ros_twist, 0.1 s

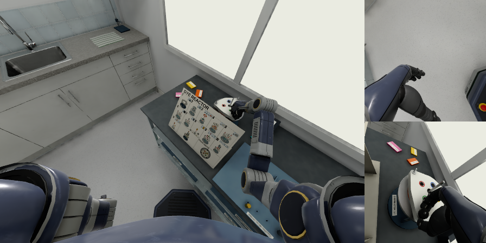R 569 -293 981, 0 -1 -100, 99 11 0, 24, tips 15 27 124, 24 66 125, 5 67 125, -10 43 56, -22 41 51. L 29 467 594, -38 -44 -81, -38 -72 57, 96, tips 15 12 123, 21 -106 124, 4 -106 125, -13 -107 122, -28 -104 102. Base. Camera 104 3 1570, 57 2 -82, 4 -100 0

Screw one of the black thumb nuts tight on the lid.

right_twist: {linear: {x: -0.001, y: -0.001, z: 0.003}, angular: {x: 0.00, y: 0.00, z: 2.07}}
right_gripper: {position: 0.024}
right_thumb: {thumb_x: 0.000, thumb_y: 0.000, thumb_z: 0.000}
right_index: {index_x: 0.000, index_y: 0.000, index_z: 0.000}
right_middle: {middle_x: 0.000, middle_y: 0.000, middle_z: 0.000}
right_ring: {ring_x: 0.000, ring_y: 0.000, ring_z: 0.000}
right_little: {little_x: 0.000, little_y: 0.000, little_z: 0.000}
left_twist: {linear: {x: 0.000, y: 0.000, z: 0.000}, angular: {x: 0.00, y: 0.00, z: 0.00}}
left_gripper: {position: 0.096}
left_thumb: {thumb_x: 0.000, thumb_y: 0.000, thumb_z: 0.000}
left_index: {index_x: 0.000, index_y: 0.000, index_z: 0.000}
left_middle: {middle_x: 0.000, middle_y: 0.000, middle_z: 0.000}
left_ring: {ring_x: 0.000, ring_y: 0.000, ring_z: 0.000}
left_little: {little_x: 0.000, little_y: 0.000, little_z: 0.000}
cmd_vel: {linear: {x: 0.000, y: 0.000}, angular: {z: 0.00}}
